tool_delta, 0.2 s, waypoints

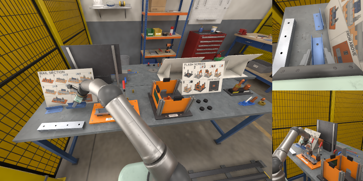R -483 583 495, -64 76 -8, -13 0 99, 39. Base. Camera 659, 0 67 74, 100 0 0

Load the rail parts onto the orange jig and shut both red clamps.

R497481453500500500490 B500500500
